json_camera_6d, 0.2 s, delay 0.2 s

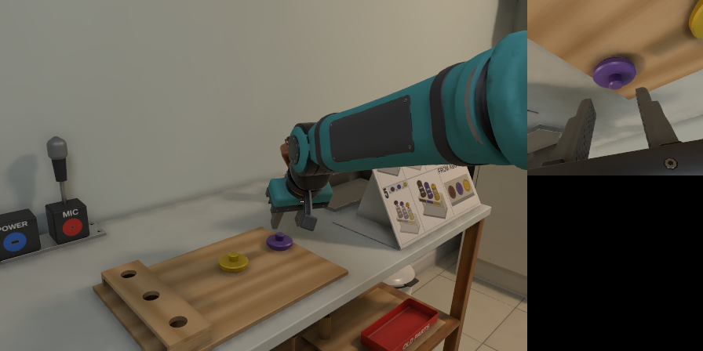R 48 92 833, -18 61 77, -96 8 -29, 41. Camera 1249, 2 -95 -31
{"arm": {"position": [0.048, 0.092, 0.833], "rotation": [0.232, 0.791, -0.565, -0.955, 0.076, -0.286], "gripper": 0.041}}

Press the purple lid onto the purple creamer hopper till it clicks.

{"arm": {"position": [0.036, 0.122, 0.878], "rotation": [0.232, 0.791, -0.566, -0.955, 0.076, -0.286], "gripper": 0.041}}
